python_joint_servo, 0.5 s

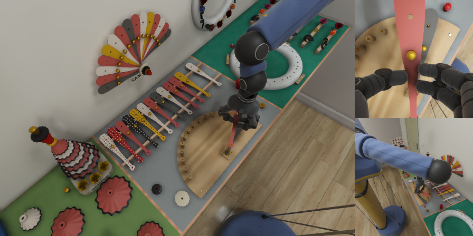R joints 75 48 -114 121 -64 -27 -42, 516 -250 865, 1 -1 -100, -94 -34 0, 14, tips 0 -21 159, 15 15 160, -15 14 160. Torso joints 915. Base. Camera 377 166 1590, 40 -32 -86, -72 -69 -8
arm.servo_j([1.310, 0.843, -1.985, 2.104, -1.117, -0.464, -0.727])
arm.gripper.move(0.014)
arm.move_thumb(0.000, -0.021, 0.159)
arm.move_index(0.015, 0.015, 0.160)
arm.move_middle(-0.015, 0.014, 0.160)
torso.move(0.915)
base.move(0.000, 0.000, 0.000)

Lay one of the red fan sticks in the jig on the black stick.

arm.servo_j([1.286, 0.837, -1.987, 2.078, -1.094, -0.477, -0.752])
arm.gripper.move(0.000)
arm.move_thumb(0.000, -0.019, 0.158)
arm.move_index(0.015, 0.013, 0.159)
arm.move_middle(-0.015, 0.013, 0.159)
